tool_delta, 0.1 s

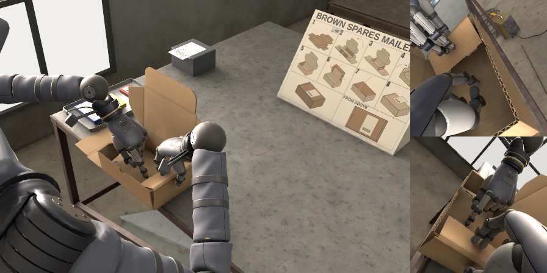R -71 775 850, -2 99 12, -68 -10 72, 35, tips 15 22 124, 24 72 126, 6 72 125, -10 40 66, -21 39 60. L -187 832 963, 8 99 7, -79 1 62, 0, tips 32 -78 95, 29 -112 121, 6 -40 64, -10 -37 59, -22 -38 54. Base. Camera 1565, 1 61 79, 100 -1 0

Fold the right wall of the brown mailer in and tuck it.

R500498512506500500499t500500500i500500500m500499500r500500500l500500500 L501503506496500501500i500511504m500500500r500500500l500500500 B500500500
